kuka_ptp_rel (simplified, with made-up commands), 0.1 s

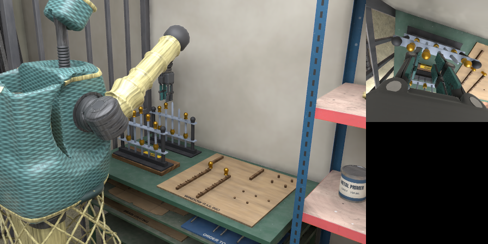R joints 119 -8 50 68 -42 -67 51, 807 230 300, -1 0 -100, 6 -100 0, 34. Torso joints 775. Base. Camera -709 -1331 915, 69 65 -33, 69 -73 0

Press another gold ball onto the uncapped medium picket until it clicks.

PTP_REL {A1 1.38, A2 1.54, A3 0.24, A4 1.68, A5 0.03, A6 -0.25, A7 -0.60}
SET_torso({t1 -0.9})
